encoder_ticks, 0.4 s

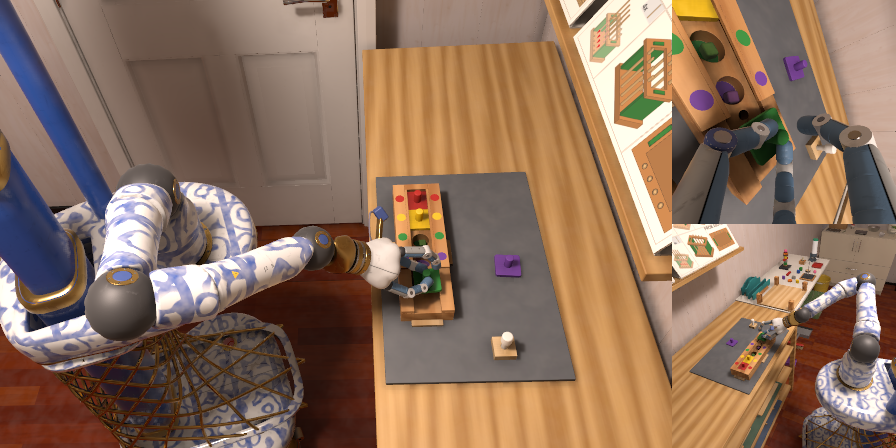R joints 103 66 77 134 -142 29 138, 507 -238 95, 81 -9 -58, 20 -89 42, 20, tips 0 -15 147, 20 12 146, -13 8 148. Torso joints 534. Base. Camera 203 -817 1093, 14 59 -79, 95 -31 -6
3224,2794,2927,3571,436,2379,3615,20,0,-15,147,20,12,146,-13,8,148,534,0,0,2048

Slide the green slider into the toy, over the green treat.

3215,2806,2922,3577,427,2409,3621,6,0,-11,145,20,12,146,-8,2,145,534,0,0,2048
